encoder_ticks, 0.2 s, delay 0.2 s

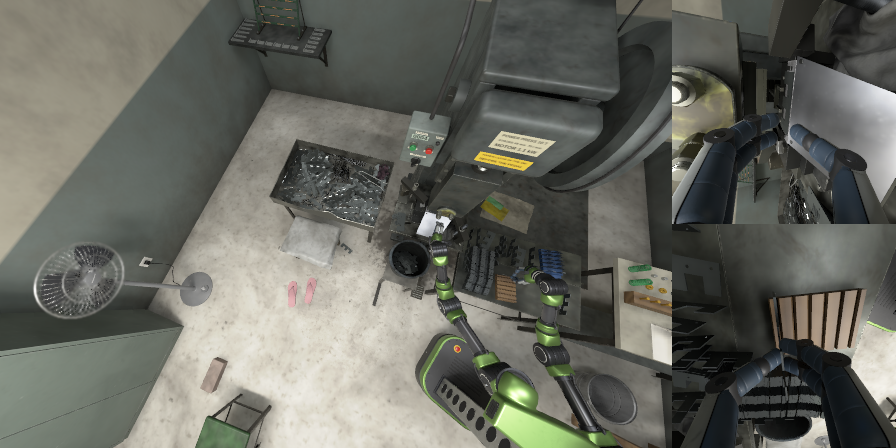R joints -43 66 59 -6 -87 -163, 614 279 800, -7 7 -99, -89 -45 3, 0, tips 0 -9 144, 12 3 146, -12 4 146. L joints 53 52 78 18 -101 -27, 627 769 822, 91 29 -30, -28 -8 -96, 12, tips 0 15 146, 12 -14 146, -12 -14 147. Torso joints 230. Base. Camera -38 898 2167, 21 27 -94, 61 -79 -9
1559,2804,2722,1979,1057,191,0,0,-9,144,12,3,146,-12,4,146,2655,2635,2936,2258,899,1735,12,0,15,146,12,-14,146,-12,-14,147,230,0,0,2048

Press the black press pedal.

1549,2864,2662,2018,1010,265,0,0,14,129,12,-17,134,-12,-17,133,2696,2487,3188,2306,839,1761,0,0,5,146,12,-6,147,-12,-5,147,230,0,0,2048
